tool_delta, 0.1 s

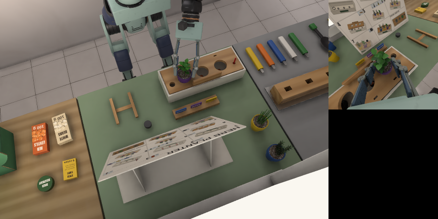R 37 790 522, -12 70 -71, -99 -1 16, 56. Base. Camera 891, -5 91 41, 100 5 0

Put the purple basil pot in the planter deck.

R494500506500500500491 B500500500
